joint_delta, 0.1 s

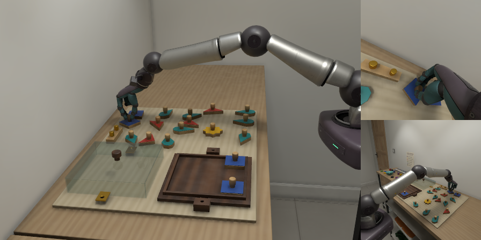R joints 24 67 13 36 -22 41 17, 791 -273 49, 0 0 -100, 88 -47 0, 9, tips 16 32 124, 24 55 125, 6 58 125, -10 40 61, -21 40 55. Torso joints 643. Base. Camera 684 1126 626, -6 -92 -40, -100 8 -4

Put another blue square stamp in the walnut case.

R500500500500500500500491t501509497i500497499m500495498r500500498l500500499 B500500500
